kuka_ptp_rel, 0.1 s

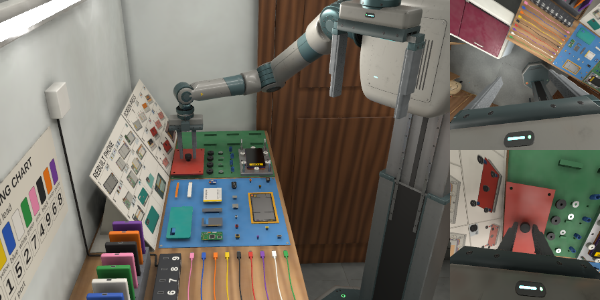R joints -14 50 22 82 -129 88 -73, 347 -714 42, 0 0 -100, -80 60 0, 40. L joints 116 37 -88 112 -64 98 -102, 500 152 562, 0 0 -100, 0 -100 0, 128. Torso joints 938. Base. Camera 1152 577 843, -54 -70 -46, -79 62 -2

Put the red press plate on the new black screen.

; hold
